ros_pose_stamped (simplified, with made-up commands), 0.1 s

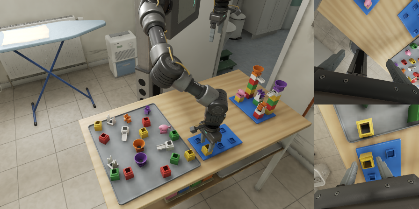R 508 -453 79, 1 0 -100, -85 52 -1, 50. L 317 -12 411, 0 0 -100, 0 -100 0, 110. Base. Camera 656 -1144 953, -39 62 -68, 85 53 1
right_pose: {position: {x: 0.5080, y: -0.4534, z: 0.0791}, orientation: {x: -0.489, y: 0.872, z: -0.003, w: 0.002}}
right_gripper: {position: 0.0498}
left_pose: {position: {x: 0.3173, y: -0.0116, z: 0.4115}, orientation: {x: -1.000, y: 0.000, z: 0.000, w: 0.000}}
left_gripper: {position: 0.1100}
base: {forward: 0.0000, left: 0.0000, turn_left: 0.000}

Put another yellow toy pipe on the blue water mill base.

right_pose: {position: {x: 0.4811, y: -0.4836, z: 0.0834}, orientation: {x: -0.481, y: 0.877, z: 0.001, w: -0.001}}
right_gripper: {position: 0.0538}
left_pose: {position: {x: 0.3168, y: -0.0116, z: 0.4115}, orientation: {x: -1.000, y: 0.000, z: 0.000, w: 0.000}}
